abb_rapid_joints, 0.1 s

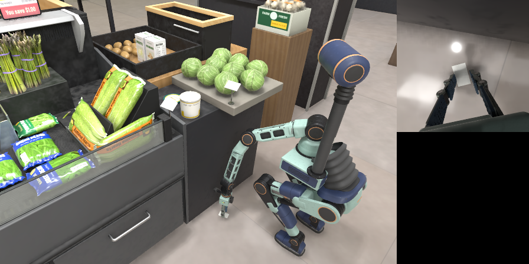R joints -24 110 17 63 110 -17 63, 368 257 25, 1 0 -100, 41 -91 0, 42. Torso joints 14. Camera -410 1216 1584, 60 -55 -58, -67 -74 0
MoveAbsJ [-23.9,109.9,17.4,62.6,110.0,-17.4,62.6], vmax, fine, tool0;
g_MoveTo 41.6;
Set_torso [14.0];

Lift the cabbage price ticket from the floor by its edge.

MoveAbsJ [-24.2,110.8,17.8,61.5,110.2,-17.8,62.2], vmax, fine, tool0;
g_MoveTo 40.6;
